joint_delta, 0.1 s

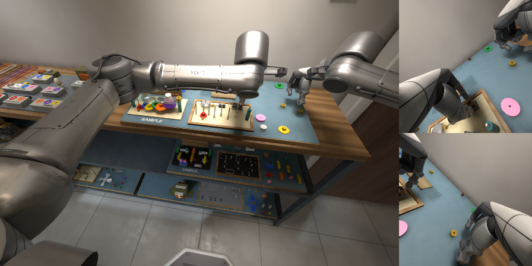R joints 67 67 -59 111 63 -66 48, 699 -253 930, 0 0 -100, 97 26 0, 16, tips 16 28 122, 18 73 123, 6 47 81, -11 44 72. L joints 83 28 -69 104 50 -94 89, 659 -62 934, 0 0 -100, -100 0 0, 10, tips 16 -32 134, 17 -69 136, 7 -47 80, -11 -43 71. Torso joints 598. Base. Camera 135 11 1296, 67 11 -74, 16 -99 0

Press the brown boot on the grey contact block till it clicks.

R499500500500499501500501t500500500i500500500m500500500r500500500 L492497495498491505502499t500500500i500500499m500500500r500499500 B500500500
